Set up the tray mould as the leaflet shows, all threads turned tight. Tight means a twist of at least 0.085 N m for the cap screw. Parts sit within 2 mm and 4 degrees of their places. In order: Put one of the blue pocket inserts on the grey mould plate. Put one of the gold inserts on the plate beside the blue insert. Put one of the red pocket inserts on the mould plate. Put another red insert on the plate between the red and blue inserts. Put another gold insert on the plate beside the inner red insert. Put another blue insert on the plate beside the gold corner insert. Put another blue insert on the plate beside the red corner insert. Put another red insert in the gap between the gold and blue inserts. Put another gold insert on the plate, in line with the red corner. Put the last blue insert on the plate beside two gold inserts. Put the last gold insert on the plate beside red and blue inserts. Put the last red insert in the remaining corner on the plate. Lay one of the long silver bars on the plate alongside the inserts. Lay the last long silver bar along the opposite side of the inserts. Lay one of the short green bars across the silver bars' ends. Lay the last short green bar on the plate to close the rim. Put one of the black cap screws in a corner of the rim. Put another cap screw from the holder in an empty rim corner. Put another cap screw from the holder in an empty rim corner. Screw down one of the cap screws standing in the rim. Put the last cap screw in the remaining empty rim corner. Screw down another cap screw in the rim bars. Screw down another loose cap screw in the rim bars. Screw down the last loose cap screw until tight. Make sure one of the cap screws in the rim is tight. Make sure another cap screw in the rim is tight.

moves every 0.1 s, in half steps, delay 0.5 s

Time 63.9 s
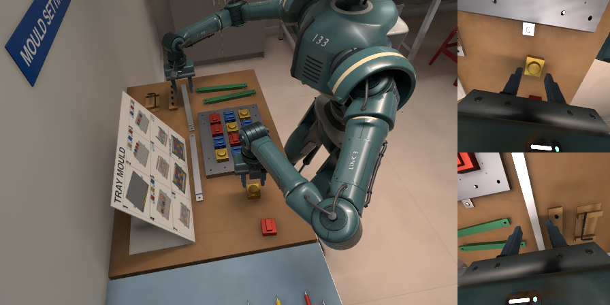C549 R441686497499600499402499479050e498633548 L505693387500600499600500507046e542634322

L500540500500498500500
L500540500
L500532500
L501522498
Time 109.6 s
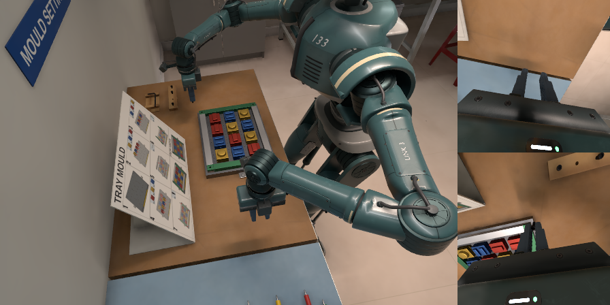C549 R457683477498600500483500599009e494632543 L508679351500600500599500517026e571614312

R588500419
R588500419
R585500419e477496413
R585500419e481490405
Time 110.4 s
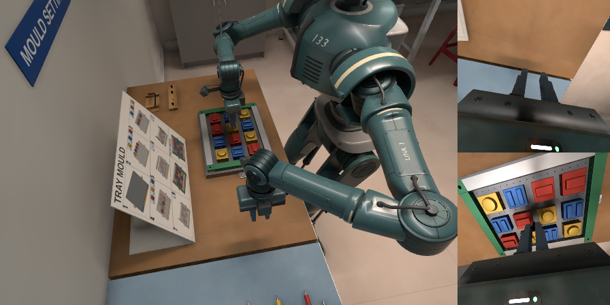C549 R498683439499600499483500599009e486640515 L508679351500600500599500517026e571614312

R556514450
R532522469
R513528487
R502522497
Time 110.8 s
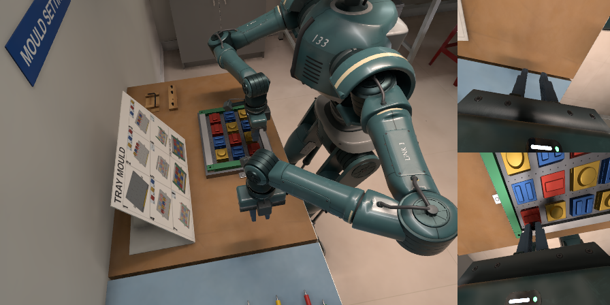C549 R514683424499600499484501599009e485638493 L508679351500600500599500517026e571614312

R500510500
hold
hold
R500500500
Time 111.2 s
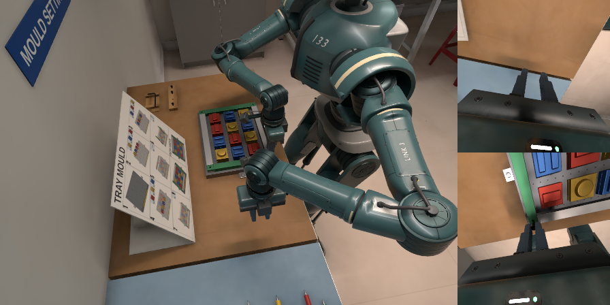C549 R522688416500600499484501599009e488642483 L508679351500600500599500516026e571614312

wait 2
R502502501
R503506502
R503506502
R503506500
R501508498
R500508500
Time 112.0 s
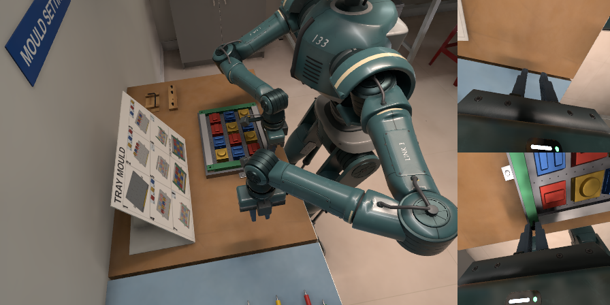C549 R523689416500600499484501599009e488642483 L508679351500600500599500517026e571614312

R499510502
R500510500
R500512500
R500512500
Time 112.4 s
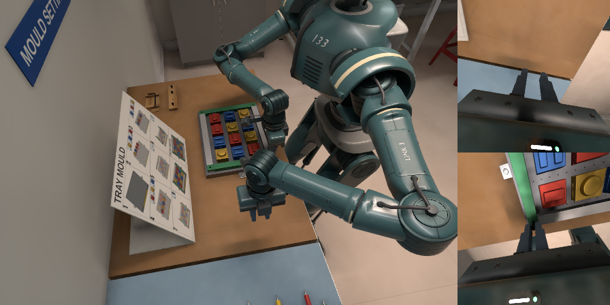C549 R523691417500600499484501599009e489643484 L508679351500600500599500517026e571614312

R500510500
R500510500
R500508500
R500500500
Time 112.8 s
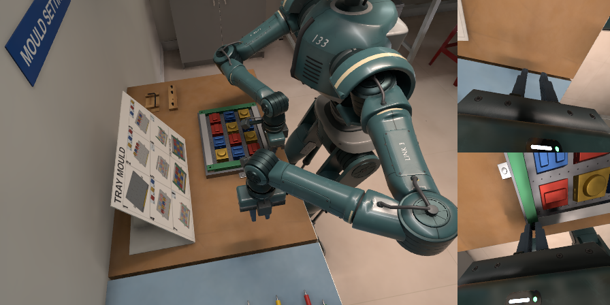C549 R523693417500600499484501599009e489644484 L508679351500600500599500517026e571614312

hold
hold
hold
hold
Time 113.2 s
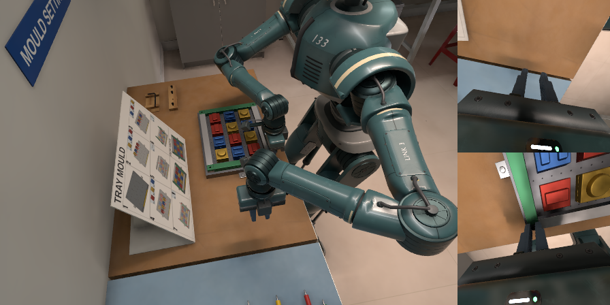C549 R523695417500600499484501599008e489645484 L508679351500600500599500517026e571614312

hold
R500500500500500500514
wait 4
R496488502
R492468507
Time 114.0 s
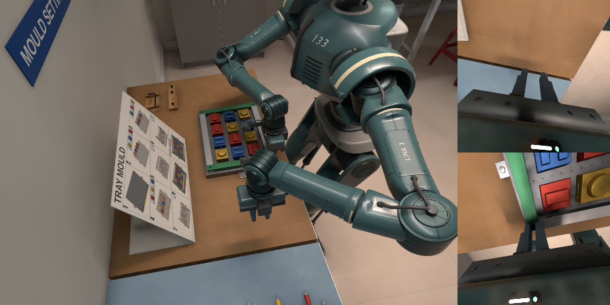C549 R523695417500600499484501599018e489645484 L508679351500600500599500517026e571614312

R471462523
R445472546
R426484564
R414494572
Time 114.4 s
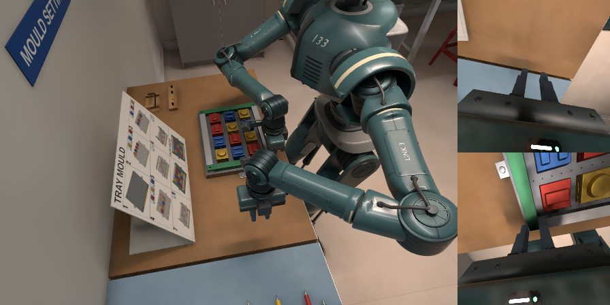C549 R523694417500600499484501599022e489644484 L508679351500600500599500517026e571614312

R410498574
R410500577
R412500575
R412500575
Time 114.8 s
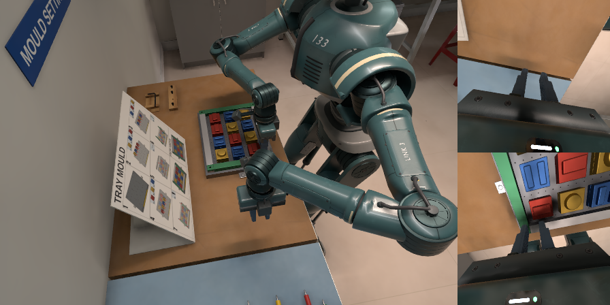C549 R512688426499600499484501599022e485640496 L508679351500600500599500517026e571614312

R410500574
R410500577
R410502577
R410500574
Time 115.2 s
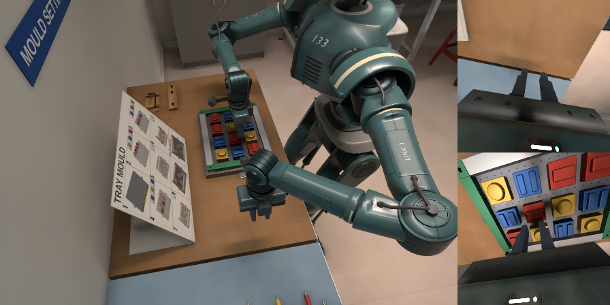C549 R492688442500600499483501599022e484635518 L508679351500600500599500517026e571614312

R411500573
R412500575
R412500575
R410500574
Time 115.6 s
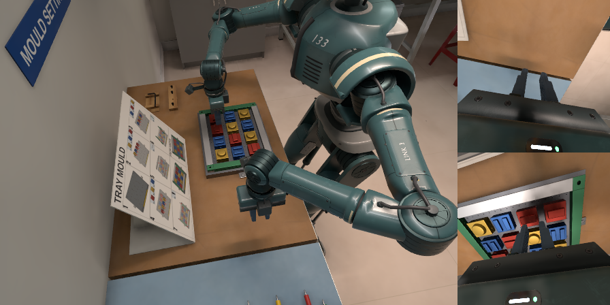C549 R472688459499600499484501599022e488631534 L508679351500600500599500517026e571614312

R413500574
R416502574
R423506564
R438512553
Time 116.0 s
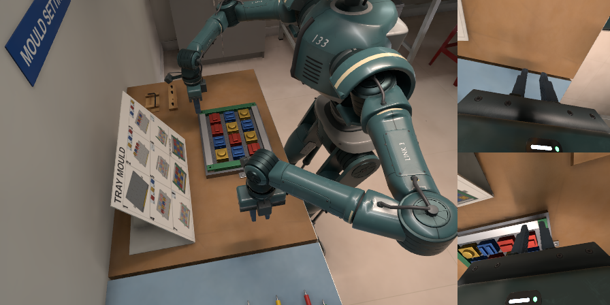C549 R452688476499600499484501599022e491628541 L508679351500600500599500517026e571614312

R458520533502500501500
R482528513
R495526503
R500514500
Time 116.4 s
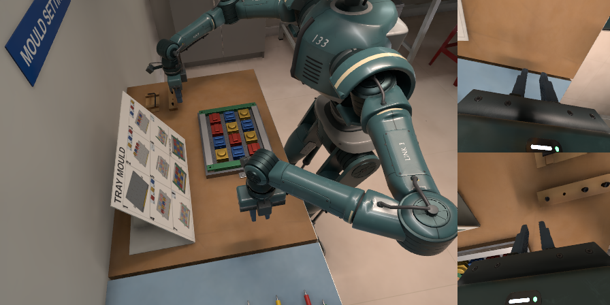C549 R432688493500600499484501599022e491626541 L508679351500600500599500517026e571614312

R500506500
hold
hold
hold
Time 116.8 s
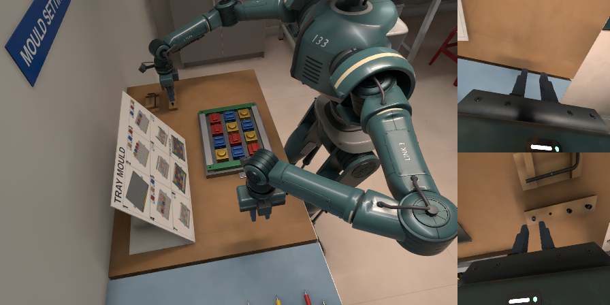C549 R428693496499600500484500599022e490628538 L508679351500600500599500517026e571614312

hold
R498516499
R496530499
R496530499
R498522499
R500512500
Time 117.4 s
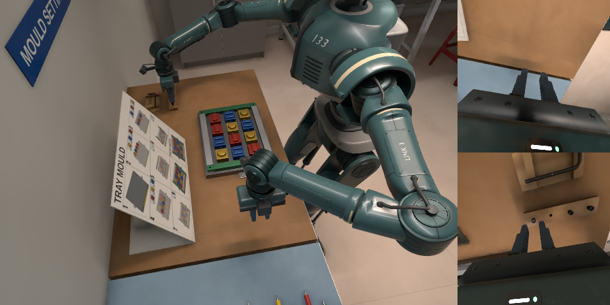C549 R428694496499600500484500599022e490628538 L508679351500600500599500517026e571614312

hold
hold
hold
R500500500500500500478
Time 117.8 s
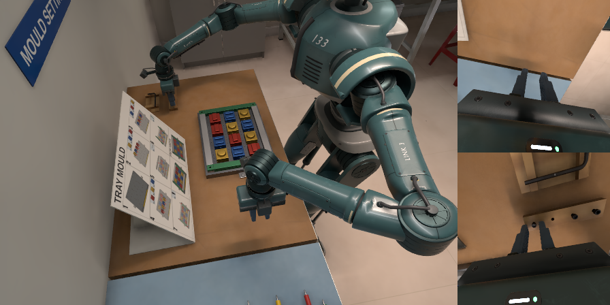C549 R427699496499600500484500599022e489631536 L508679351500600500599500517026e571614312

hold
hold
hold
hold
hold
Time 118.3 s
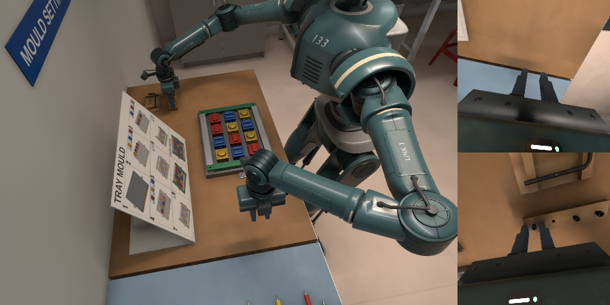C549 R427700496499600500484500599018e490631536 L508679351500600500599500517026e571614312

R501490498
R501470498
R506452487
R517442465
R529450441
